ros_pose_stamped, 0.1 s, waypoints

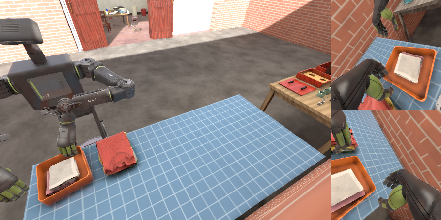R 534 -185 973, -7 -4 -100, 84 53 -8, 40, tips 14 19 124, 21 74 125, 4 74 125, -13 75 122, -27 77 109. L 432 10 962, -8 5 -100, -85 51 9, 40, tips 15 -19 124, 21 -74 125, 4 -74 125, -12 -75 122, -27 -77 109. Base. Camera 1026 204 1607, -64 36 -68, 49 87 0
right_pose: {position: {x: 0.5336, y: -0.1849, z: 0.9726}, orientation: {x: -0.483, y: -0.874, z: 0.037, w: 0.021}}
right_gripper: {position: 0.0399}
right_thumb: {thumb_x: 0.0144, thumb_y: 0.0192, thumb_z: 0.1241}
right_index: {index_x: 0.0207, index_y: 0.0740, index_z: 0.1253}
right_middle: {middle_x: 0.0041, middle_y: 0.0743, middle_z: 0.1252}
right_ring: {ring_x: -0.0127, ring_y: 0.0751, ring_z: 0.1218}
right_little: {little_x: -0.0273, little_y: 0.0771, little_z: 0.1094}
left_pose: {position: {x: 0.4324, y: 0.0101, z: 0.9624}, orientation: {x: 0.493, y: -0.869, z: -0.039, w: 0.023}}
left_gripper: {position: 0.0399}
left_thumb: {thumb_x: 0.0147, thumb_y: -0.0192, thumb_z: 0.1243}
left_index: {index_x: 0.0208, index_y: -0.0740, index_z: 0.1252}
left_middle: {middle_x: 0.0040, middle_y: -0.0742, middle_z: 0.1252}
left_ring: {ring_x: -0.0122, ring_y: -0.0745, ring_z: 0.1221}
left_little: {little_x: -0.0272, little_y: -0.0768, little_z: 0.1094}
base: {forward: 0.0000, left: 0.0000, turn_left: 0.000}

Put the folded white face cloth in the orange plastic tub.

right_pose: {position: {x: 0.5296, y: -0.1776, z: 0.9763}, orientation: {x: -0.574, y: -0.818, z: 0.034, w: 0.025}}
right_gripper: {position: 0.0392}
right_thumb: {thumb_x: 0.0145, thumb_y: 0.0191, thumb_z: 0.1241}
right_index: {index_x: 0.0207, index_y: 0.0741, index_z: 0.1253}
right_middle: {middle_x: 0.0042, middle_y: 0.0744, middle_z: 0.1251}
right_ring: {ring_x: -0.0126, ring_y: 0.0746, ring_z: 0.1217}
right_little: {little_x: -0.0272, little_y: 0.0765, little_z: 0.1094}
left_pose: {position: {x: 0.4535, y: 0.0199, z: 0.9664}, orientation: {x: 0.570, y: -0.820, z: -0.038, w: 0.026}}
left_gripper: {position: 0.0391}
left_thumb: {thumb_x: 0.0146, thumb_y: -0.0192, thumb_z: 0.1243}
left_index: {index_x: 0.0207, index_y: -0.0740, index_z: 0.1251}
left_middle: {middle_x: 0.0041, middle_y: -0.0743, middle_z: 0.1252}
left_ring: {ring_x: -0.0122, ring_y: -0.0746, ring_z: 0.1220}
left_little: {little_x: -0.0273, little_y: -0.0764, little_z: 0.1093}
base: {forward: -0.0001, left: -0.0003, turn_left: 0.000}
